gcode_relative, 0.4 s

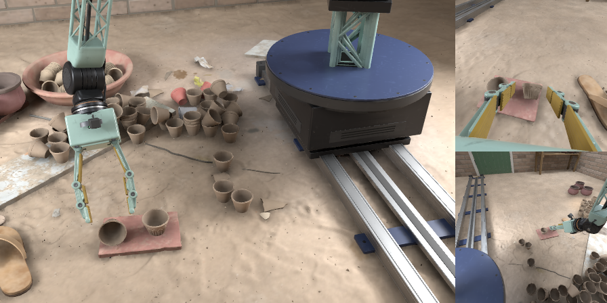R 549 -594 87, 63 29 -72, 36 -93 -6, 90. Base. Camera 1448 -202 920, -81 -9 -58, -11 99 0

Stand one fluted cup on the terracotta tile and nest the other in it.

G91 G1 X14.6 Y6.4 Z-2.1 A-1.9 B16.1 C2.5 S90.2
